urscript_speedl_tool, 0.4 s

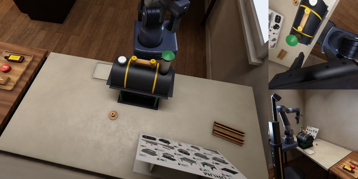R 147 435 539, 0 100 0, -54 0 84, 68. Base. Camera 1630, 1 88 47, 100 -1 0

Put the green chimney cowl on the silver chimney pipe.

halt
